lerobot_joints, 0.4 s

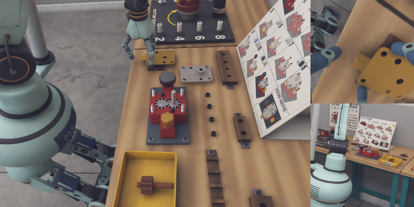R joints -42 11 123 -12 38 43, 268 255 847, 0 0 -100, 99 13 0, 87, tips 0 -43 147, 48 28 146, -48 28 147. Torso joints 162. Base. Camera 467 -460 1359, -16 67 -72, 98 17 -7
{"j1.pos": -42.0, "j2.pos": 10.6, "j3.pos": 123.5, "j4.pos": -11.9, "j5.pos": 38.2, "j6.pos": 43.4, "grip.pos": 61, "thumb_x.pos": 0.0, "thumb_y.pos": -43.2, "thumb_z.pos": 146.7, "index_x.pos": 48.1, "index_y.pos": 27.7, "index_z.pos": 146.4, "middle_x.pos": -48.3, "middle_y.pos": 27.6, "middle_z.pos": 146.5, "t1.pos": 162.4, "forward.pos": 0.0, "left.pos": 0.0, "turn_left.pos": 0.0}

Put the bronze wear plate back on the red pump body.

{"j1.pos": -42.0, "j2.pos": 10.6, "j3.pos": 123.5, "j4.pos": -11.9, "j5.pos": 38.2, "j6.pos": 43.4, "grip.pos": 57, "thumb_x.pos": 0.0, "thumb_y.pos": -35.0, "thumb_z.pos": 146.8, "index_x.pos": 48.0, "index_y.pos": 28.4, "index_z.pos": 146.4, "middle_x.pos": -48.0, "middle_y.pos": 28.4, "middle_z.pos": 146.5, "t1.pos": 162.4, "forward.pos": -0.1, "left.pos": 0.2, "turn_left.pos": 0.0}
